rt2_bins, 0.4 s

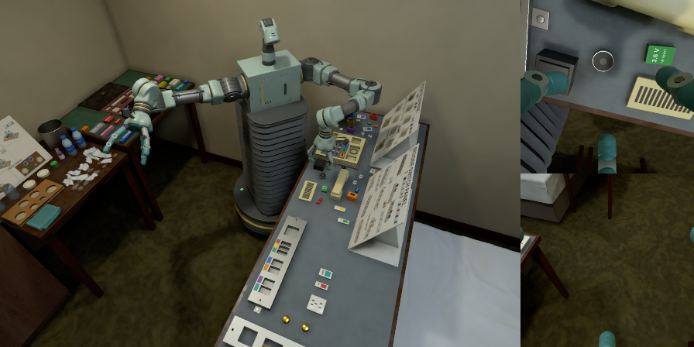R 485 -684 436, 76 -43 -49, -64 -63 -44, 142, tips 0 -82 147, 71 41 147, -71 41 147. L 485 69 117, 0 0 -100, 100 3 0, 79, tips 0 53 147, 39 -23 147, -38 -22 147. Base. Camera 1443 -535 1182, -67 21 -71, 35 93 -6

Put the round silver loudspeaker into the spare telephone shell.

0 128 128 128 128 128 128 0 128 128 128 128 128 128 128 128 128 128 130 90 127 128 124 164 128 117 128 121 132 128 133 131 128 128 128 128
